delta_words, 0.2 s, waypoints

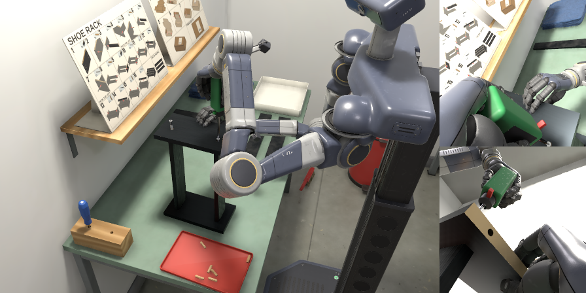R -43 724 1024, -69 0 -72, 1 -100 -1, 9, tips 14 33 124, 20 58 125, 3 58 125, -14 58 121, -29 57 110. L 2 565 944, 3 100 2, 48 1 -88, 35, tips 16 -23 124, 21 -74 126, 6 -72 125, -13 -64 121, -28 -68 109. Base. Camera 1093, 0 62 79, 100 0 0

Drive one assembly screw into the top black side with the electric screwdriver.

R left 1 down 1 tipnear 1 tipright 1 close 9t507546472i500475488m502484492r501494498l500495499 L down 6 away 1 cw 2 close 15t495452476i500531489m500516495r500496500l500500500 B500500500
